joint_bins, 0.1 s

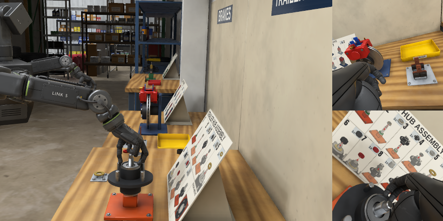R joints 66 123 -80 104 91 -44 17, 289 -637 995, -2 3 -100, 86 -52 -3, 44, tips 12 8 105, 20 66 105, 5 63 105, -9 36 47, -19 35 43. L joints 61 79 -51 101 94 -60 20, 521 360 1042, -2 -35 -94, -100 8 -1, 37, tips 12 -5 95, 13 -73 96, 5 -36 62, -9 -34 55, -18 -33 49. Torso joints 709. Base. Camera -178 -1560 1368, 52 83 -21, 85 -53 2

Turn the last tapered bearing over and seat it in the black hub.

128 128 128 128 128 128 128 183 128 128 128 128 130 128 128 132 127 128 128 128 128 128 128 128 128 128 128 128 128 128 118 128 128 128 128 128 128 128 128 128 128 128 128 128 128 128 128 128 128 128
